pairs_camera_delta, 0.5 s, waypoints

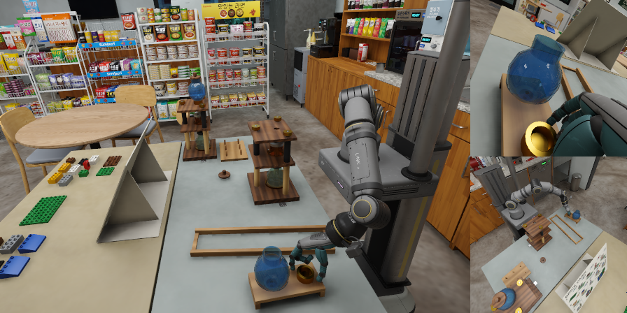R 174 283 675, -11 97 21, -85 -20 49, 35, tips 13 7 104, 13 73 105, 5 37 62. Base. Camera 615, -5 -89 -46

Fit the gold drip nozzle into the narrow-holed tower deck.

position x=+0 y=+0 z=+0 grip=-10 thumb thumb_x=-1 thumb_y=+7 thumb_z=+0 index index_x=+0 index_y=-9 index_z=+0 middle middle_x=+0 middle_y=+0 middle_z=-1 | base forward=+0 left=+0 turn_left=+0.0
